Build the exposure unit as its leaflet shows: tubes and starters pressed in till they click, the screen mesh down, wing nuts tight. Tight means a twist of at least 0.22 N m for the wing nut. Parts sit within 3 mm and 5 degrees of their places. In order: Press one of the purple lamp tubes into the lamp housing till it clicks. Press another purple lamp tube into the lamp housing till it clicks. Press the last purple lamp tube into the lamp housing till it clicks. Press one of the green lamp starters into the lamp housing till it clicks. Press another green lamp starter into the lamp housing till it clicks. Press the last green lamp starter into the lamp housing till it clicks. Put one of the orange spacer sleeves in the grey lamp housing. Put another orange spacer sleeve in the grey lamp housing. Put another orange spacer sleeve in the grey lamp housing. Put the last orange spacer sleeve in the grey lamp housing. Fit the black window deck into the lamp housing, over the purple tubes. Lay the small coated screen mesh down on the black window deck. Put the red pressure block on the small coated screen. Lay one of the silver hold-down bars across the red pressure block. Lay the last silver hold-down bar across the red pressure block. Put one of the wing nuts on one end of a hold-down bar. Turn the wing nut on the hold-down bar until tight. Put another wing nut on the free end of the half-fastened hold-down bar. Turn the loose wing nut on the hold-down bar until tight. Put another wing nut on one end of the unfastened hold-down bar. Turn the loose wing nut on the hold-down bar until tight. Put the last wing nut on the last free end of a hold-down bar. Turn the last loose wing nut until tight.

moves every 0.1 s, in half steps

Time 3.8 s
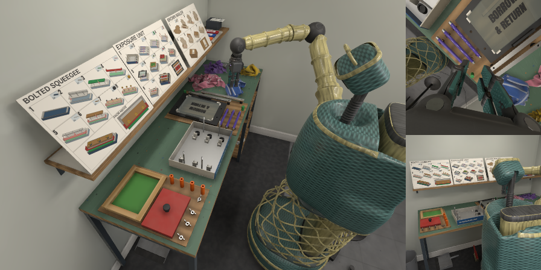C542 R552665559500600500482500598030e668598588

R509596469500414500500e487552531
R510596471500414500500e486552529
R509596469498414501500e485552528
R508590471498424501500e484546521
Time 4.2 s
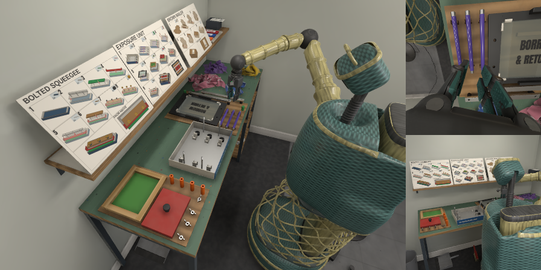C542 R554689552500600500420500561030e665609594

R507578479500438500500e484540517
R505560484500458500500
R503544492500478500500
R502530495500490500500
